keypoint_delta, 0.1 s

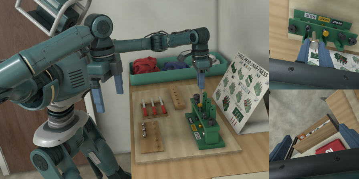R -109 325 726, 0 100 0, 38 0 92, 110. L 223 468 1086, -1 100 0, -3 0 100, 21. Base. Camera 735, -5 39 92, 99 12 0

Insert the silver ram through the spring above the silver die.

R500500500500500500500500500 L504516481501500477500499519 B500500500
